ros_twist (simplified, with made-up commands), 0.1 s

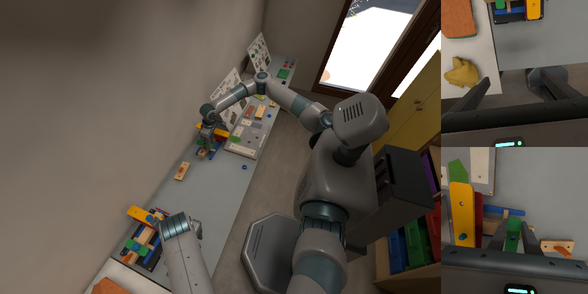R 636 -234 107, 0 0 -100, 5 100 0, 34. L 430 393 298, 0 0 -100, 0 -100 0, 128. Base. Camera 273 511 1052, 24 -60 -76, -93 -36 0

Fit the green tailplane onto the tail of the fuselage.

right_twist: {linear: {x: 0.004, y: 0.002, z: -0.051}, angular: {x: 0.00, y: 0.00, z: 0.00}}
right_gripper: {position: 0.000}
left_twist: {linear: {x: 0.000, y: 0.000, z: 0.000}, angular: {x: 0.00, y: 0.00, z: 0.00}}
left_gripper: {position: 0.128}
cmd_vel: {linear: {x: 0.000, y: 0.000}, angular: {z: 0.00}}
